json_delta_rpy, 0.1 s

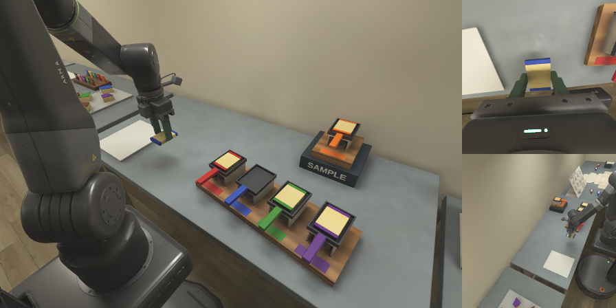R 365 165 127, 0 1 -100, -6 -100 -1, 49. Base. Camera 26 -385 512, 60 50 -62, 60 -80 -5

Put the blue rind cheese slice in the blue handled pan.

{"arm": {"position": {"x": 1.9, "y": -18.5, "z": 0.0}, "grip": 0.43}}
